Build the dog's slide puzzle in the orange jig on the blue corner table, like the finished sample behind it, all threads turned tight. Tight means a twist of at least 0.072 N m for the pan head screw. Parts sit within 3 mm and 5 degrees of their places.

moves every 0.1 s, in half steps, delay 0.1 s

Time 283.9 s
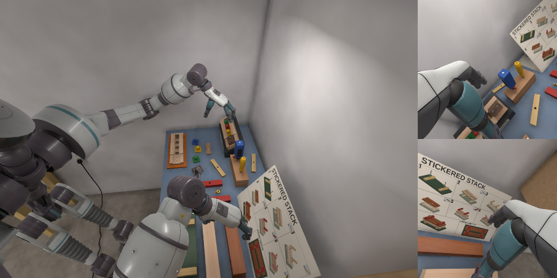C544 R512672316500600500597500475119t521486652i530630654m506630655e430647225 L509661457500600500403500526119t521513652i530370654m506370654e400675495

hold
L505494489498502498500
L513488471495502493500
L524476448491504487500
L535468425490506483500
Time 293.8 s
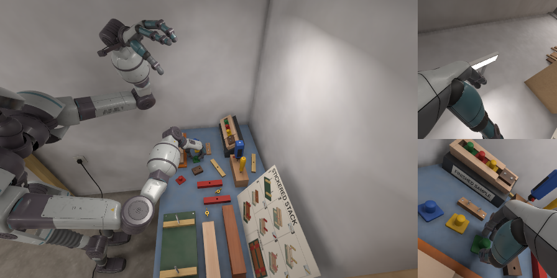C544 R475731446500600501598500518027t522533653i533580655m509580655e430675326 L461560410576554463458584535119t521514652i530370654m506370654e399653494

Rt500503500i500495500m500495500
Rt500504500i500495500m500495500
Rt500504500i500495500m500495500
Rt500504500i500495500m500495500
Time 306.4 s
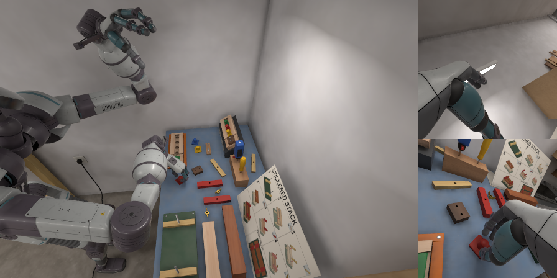C544 R454730407499600500589500454027t521536654i534583655m509583655e438653308 L448552403576554463458584535119t521514652i530370654m506370654e403642492

Rt500505500i500495500m500495500
Rt500505500i500494500m500495500
Rt500505500i500494500m500495500
Rt500502500i500499500m500499500
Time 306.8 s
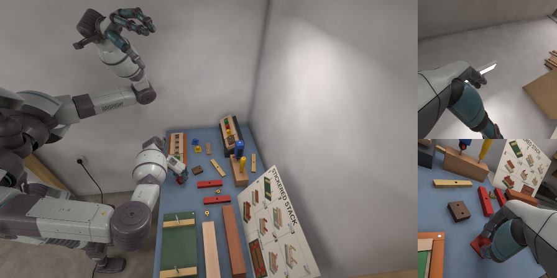C544 R454731407500600500589500454015t521541654i534577655m509577655e438654308 L447552403576554463458584535119t521514652i530370654m506370654e403642492

Rt501507498i499497499m500498499
Rt502512496i498495498m500496498
Rt502516495i498493498m499493497
Rt502514495i499493497
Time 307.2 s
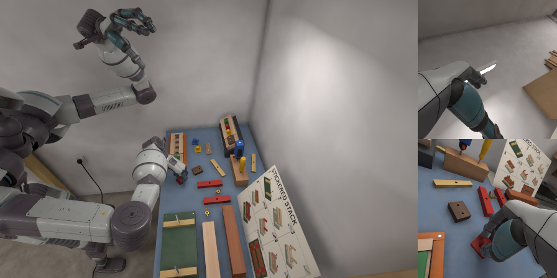C544 R454731407500600500589500454013t521543653i534577655m509576655e438654308 L448552403576554463458584535119t521514652i530370654m506370654e403642492

R500496500t501515495i499491497m500492497
R498478504500496500500e504482498
R497456510500490500500e506468499
R492442519500478500500e508456497
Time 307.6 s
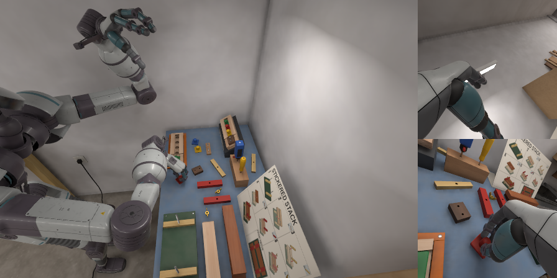C544 R454727408500600500590500457012t521543653i534577655m509575654e438650308 L448552403576554463458584535119t521514652i530370654m506370654e403642492

R489444527500468502500e507456493
R487458527500464502500e505462491
R491470525502464500500e503470488
R492484521502466500500e501480488
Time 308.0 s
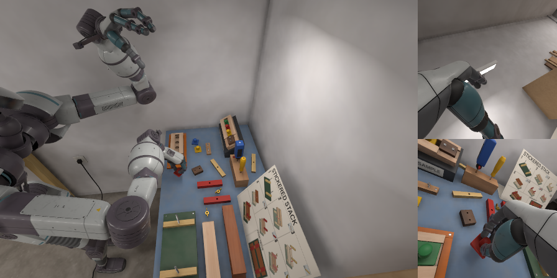C544 R451718414500600500598500480012t521543653i534576655m509575654e439642307 L447552403576554463458584535119t521514652i530370654m506370654e403642492

R492488519500468500500e501482488
R492492517500470500500e501486488
R490498517502470500500e501488488
R492500519502470500500
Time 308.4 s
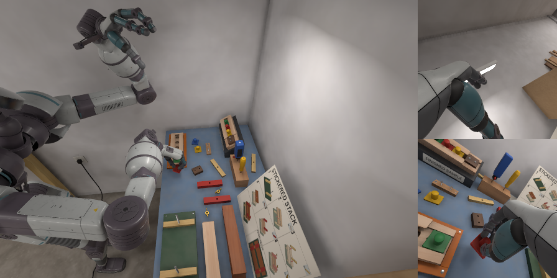C544 R450716417500600500600500502012t521543653i534576655m509575654e440639305 L448552403576554463458584535119t521514652i530370654m506370654e403642492

R492502519502468502500
R492506519500468502500
R492510519500468500500
R492516521502468500500e499498490
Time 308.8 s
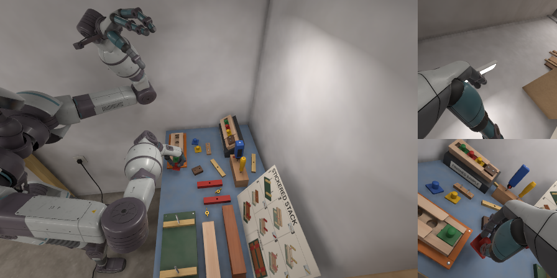C544 R448717422500600499597500525012t521543653i534576655m509575654e440638303 L448552403576554463458584535119t521514652i530370654m506370654e403642492

R490524519502468500500
R492532517502474500500
R492538513502482502500
R495526509502490502500
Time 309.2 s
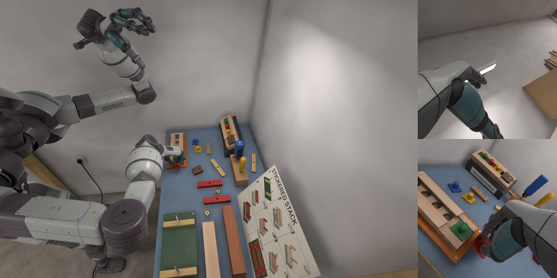C544 R446723425500600500591500543012t521543653i534576655m509575654e439641302 L447552403576554463458584535119t521514652i530370654m506370654e403642492

R500510504
hold
hold
R498500502500500496500
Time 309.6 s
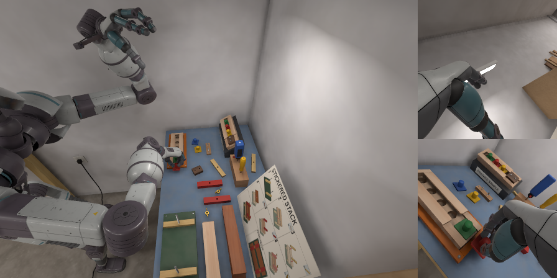C544 R446724426499600500590500544012t521543653i534576655m509575654e439642302 L447552403576554463458584535119t521514652i530370654m506370654e403642492

R495504508
R494506519500498496500e502500520
R494504532e502500532
R495502546e501504546
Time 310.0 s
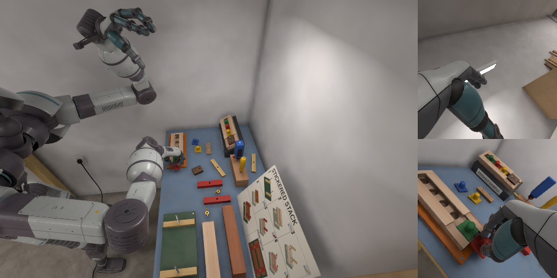C544 R445725429502600501589498545012t521543653i534576655m509575654e440642306 L448552403576554463458584535119t521514652i530370654m506370654e403642492

R493504558e500510556
R493502564e499508562
R491502563e499508562
R494500556e498506554
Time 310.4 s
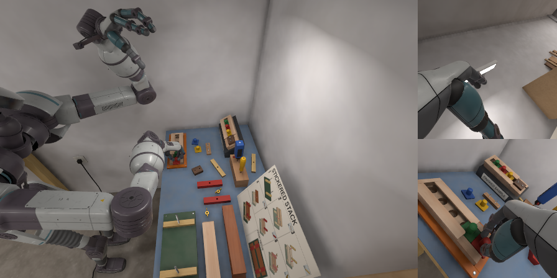C544 R444726442502600500589498545012t521543653i534576655m509575654e439643318 L448552403576554463458584535119t521514652i530370654m506370654e403642492

R495500544e497504544
R497500526
hold
hold
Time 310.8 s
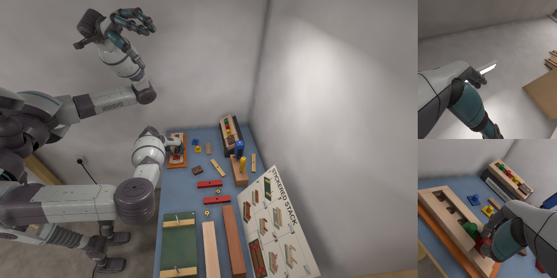C544 R443726448502600500589498545012t521543653i534576655m509575654e439644324 L447552403576554463458584535119t521514652i530370654m506370654e403642492

hold
Rt500507498i499495499m500496499
Rt501500500i500499500m500499500
Rt500499500i500501500m500501500
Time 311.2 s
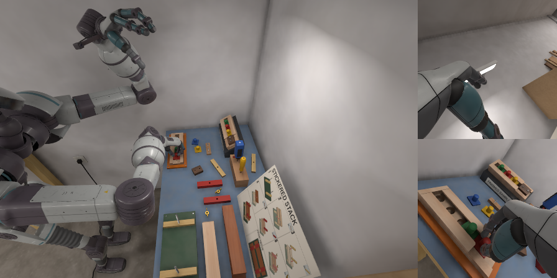C544 R443726448502600501589498545013t521543653i534577655m509575655e439644324 L448552403576554463458584535119t521514652i530370654m506370654e403642492

R500498500
R500486500t500500499i500501500m500502500
R504472502500502500500t500499500i500501500
R517462508500506500500t500495500i500505500m500505500
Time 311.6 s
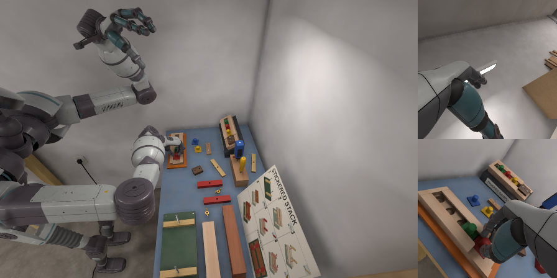C544 R443723448502600501590498544016t522541653i535578655m509577655e439643324 L448552403576554463458584535119t521514652i530370654m506370654e403642492

R534466518500510502500t500491500i499508500m500508500e500480518
R561484533500518502500t500488500i499510500m500510500e496490538
R583504546500524502500e492506553
R595512551500528500500i500503500e489514565
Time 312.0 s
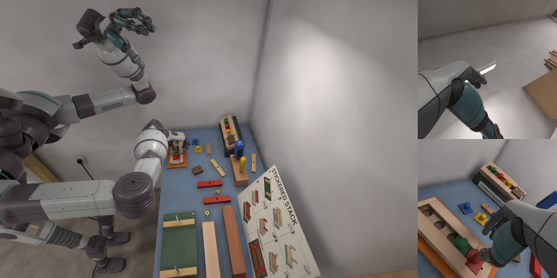C544 R454719454500600500594499534037t521530653i534588655m509587655e439641331 L447552402576554463458584535119t521514652i530370654m506370654e403642492

R597508551500528500500e484530567
R589502546502526500500e479554560
R576506539502522500500e474570555
R553518526500516498500e477556544
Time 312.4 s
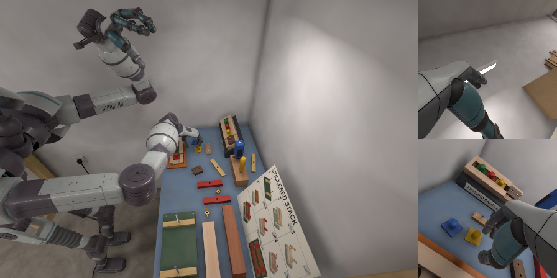C544 R473720463498600500599502516040t521528653i534589655m509588655e435650344 L448552403576554463458584535119t521514652i530370654m506370654e403642492

R532530518500510496500
R513526508
hold
R500500498
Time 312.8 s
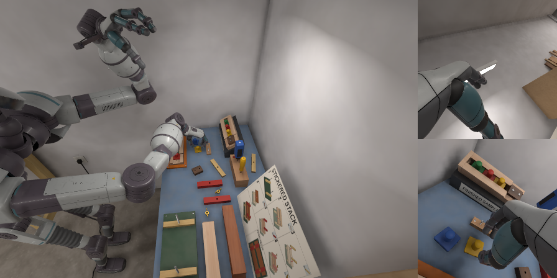C544 R477724465500600500599500512040t521528653i534589655m509588655e432655348 L448552403576554463458584535119t521514652i530370654m506370654e403642492

R500500498500500500500
hold
R500504502t500503500i500497500m500498500
R499514508t500506500i500493500m500494500
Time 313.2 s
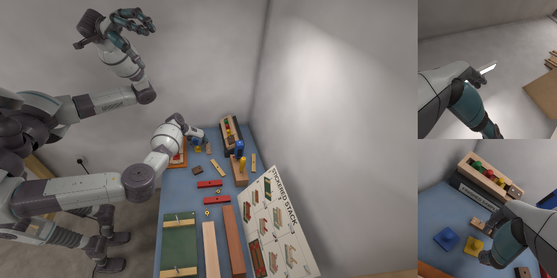C544 R477724465500600500599500512040t521528653i534589655m509588655e432655348 L447552403576554463458584535119t521514652i530370654m506370654e403642492

R498526514e488528515
R498532514t500505500i500493500m500494500e482544514
R499532508500498500500t500504500i500493500m500494500e485540510
R500520504i500493500m500494500
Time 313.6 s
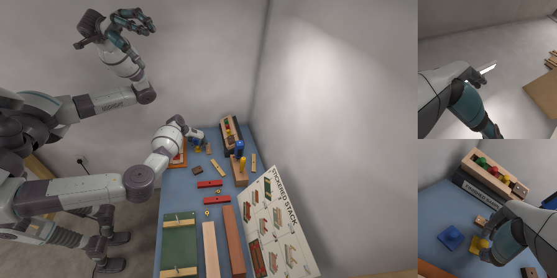C544 R477730468499600500599501512026t522535653i534581655m509581655e430660350 L448552403576554463458584535119t521514652i530370654m506370654e403642492

R500508500500500500500t500504500i500493500m500494500
Rt500504500i500493500m500494500
Rt500504500i500493500m500494500
Rt500499500i499499499m500494500
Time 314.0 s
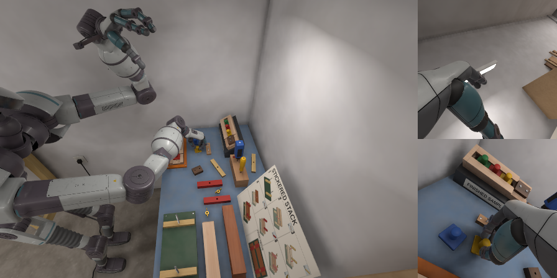C544 R477731468499600500599501512015t521537654i535573656m509573655e429662351 L447552403576554463458584535119t521514652i530370654m506370654e402642492

Rt500502499i499497498m500499499
Rt501509498i499494498m499498498
Rt501514497i499492498m499497498
hold
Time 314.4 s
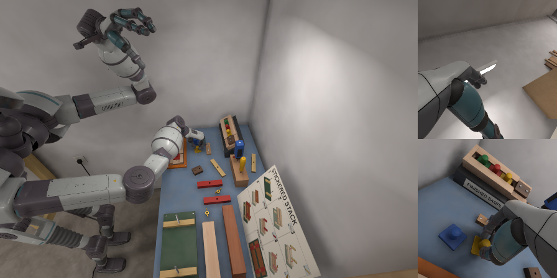C544 R477731468499600500599501512013t521538653i534572655m509571654e429662351 L448552403576554463458584535119t521514652i530370654m506370654e402642492

Ri498492498m500496499
R500498500m500496498
R498482496
R493460489
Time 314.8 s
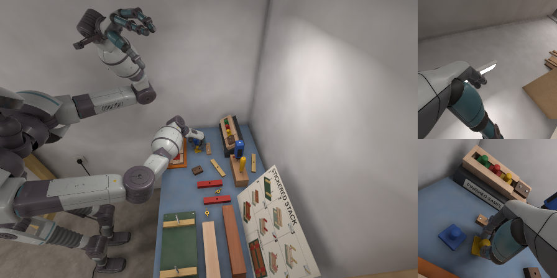C544 R477730467499600500599501512012t520538653i534572656m509571654e429662350 L448552403576554463458584535119t521514652i530370654m506370654e402642492

R481438472500502500500
R465430454500504500500e524470448
R453442434t503513497i498491497e526474432
R444462423498504502500t503514496m500495498e522486426
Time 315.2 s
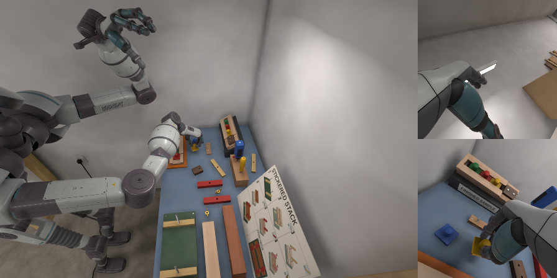C544 R472718461500600501599500511012t520538653i534572656m509571654e432658344 L448552403576554462458584535119t521514652i530370654m506370654e402642492

R437484414498506502500t503516495i498490496e515502423
R437494412498508502500e511508423
R437504412498506502500t503515496e507512424
R437516412498506502500e502518428
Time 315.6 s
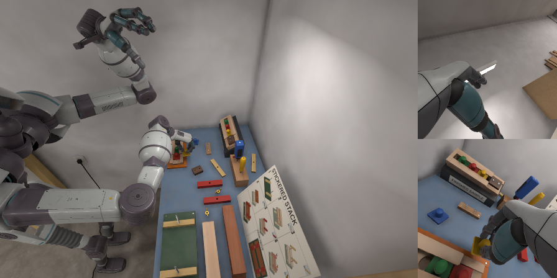C544 R458715442500600501600500506012t521539653i534572655m509571654e436658324 L448552403576554463458584535119t521514652i530370654m506370654e403642492

R441524419498506502500e497520433
R448532428498506502500e494522443
R465540450e492524461
R481542472498502502500e493524477
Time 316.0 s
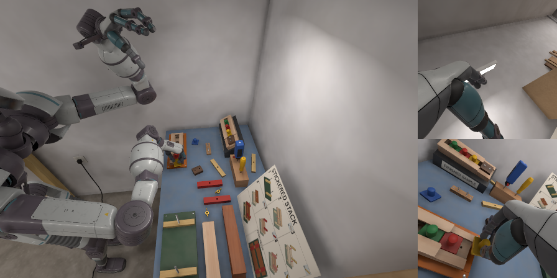C544 R447721427501600501600499503012t521539653i534572655m509571654e435663312 L447552402576554463458584535119t521514652i530370654m506370654e403642492

R491530489t503513496i498491497m500496498e495516491
Rt503511498i498492498m500497499e498506498
hold
R500500500t502511497
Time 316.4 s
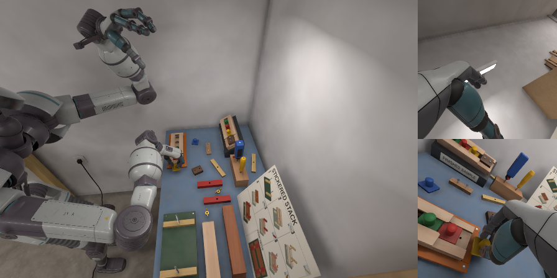C544 R446724426500600500600500503012t521539653i535572656m509571654e435665311 L448552403576554463458584535119t521514652i530370654m506370654e403642492

R500500500500504500500i498491497
R502502500502516500500
R502502504504528498500
R501504508502522498500
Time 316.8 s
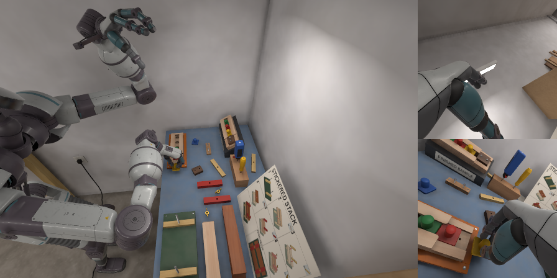C544 R447725426500600502600500492012t521539653i535572656m509571654e434667313 L448552403576554463458584535119t521514652i530370654m506370654e403642492

R498504514500510498500t503512497
R497502524e501496526
R494504532t503511497e500496534
R495502546e499498544
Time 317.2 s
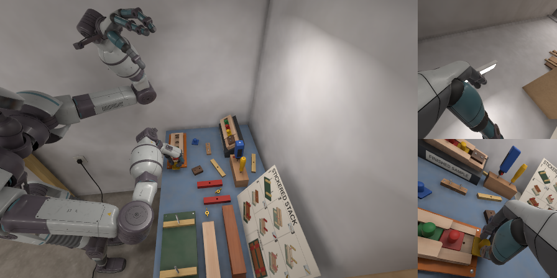C544 R446725430501600502599500488012t521538653i535572656m509571654e434668319 L447552402576554463458584535119t521514652i530370654m506370654e403642492

R494504554e496502552
R493502562e493502560
R493502562t503513497e491502561
R493502566t503514497i498491497m499496499e489502563
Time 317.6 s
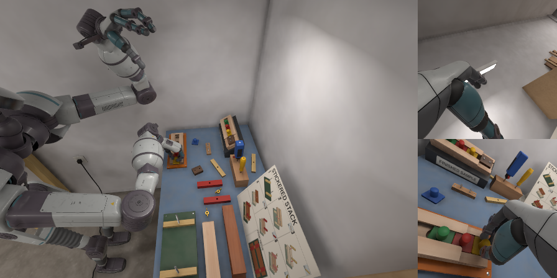C544 R445726442501600501599500488012t521538653i534571656m509571654e432668331 L447552403576554463458584535119t521514652i530370654m506370654e403642492

R492502568e487500565
R492500570t503516496i498490497e485500565
R493502566i498490496m500496498e485500561
R492502553e486500549
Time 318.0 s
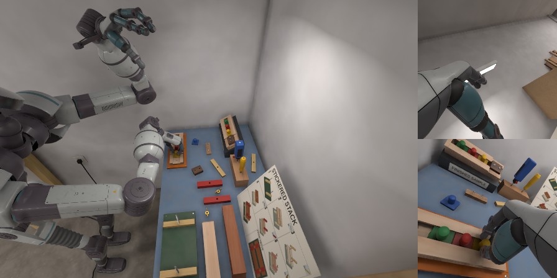C544 R443726456500600501599500488012t521539653i535571656m508570654e429668344 L447552403576554463458584535119t521514652i530370654m506370654e403642492

R496500540e490498537
R497500526
R498502514t503511497i497492497m500498499
R499500506t503512497
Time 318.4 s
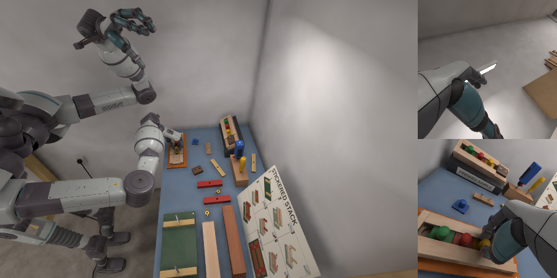C544 R442726462500600501599500488012t521539653i535571655m509570654e428668350 L447552403576554463458584535119t521514652i530370654m506370654e403642492

hold
Rt503511497
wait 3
Rt501505499i499496499m500499500
Rt500499500i500501500m500501500
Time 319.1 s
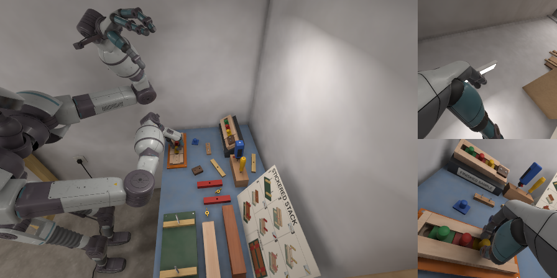C544 R442726462501600502599500488012t521538653i534572655m509571654e428668350 L447552403576554463458584535119t521514652i530370654m506370654e403642492

hold
Ri500501500m500501500
Rt500499500m500501500
R500498500t500499500i500501500m500502500
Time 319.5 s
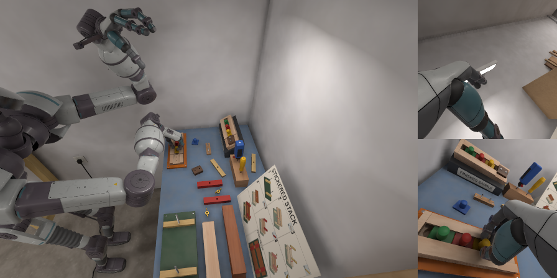C544 R443726462501600502599500488016t521537653i534574656m509572654e428668350 L448552403576554463458584535119t521514652i530370654m506370654e403642492

R500484500t500495500i499506500m500507500
R502470498500502500500t501492500i499512499m500512500
R512462485500510500500t501491500i500512499m500513500
R523466470500520500500t501490500i500511499m500512500
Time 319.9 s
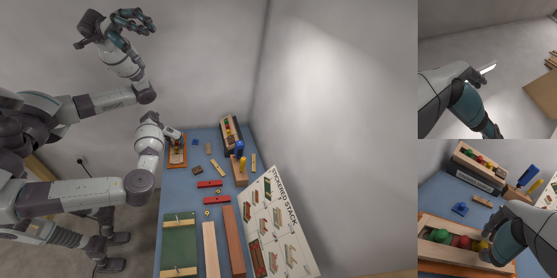C544 R443721461501600502599500485034t521529654i533584655m509583654e428666350 L447552403576554463458584535119t521514652i530370654m506370654e403642492

R537482456500530500500t500490500i500510500m500510500e512482483
R546498447500536502500t500489500i500510500m500510500e516470482
R551504443498538502500t500492500i500509500m500509500e512476481
R549506443498538502500e512478483
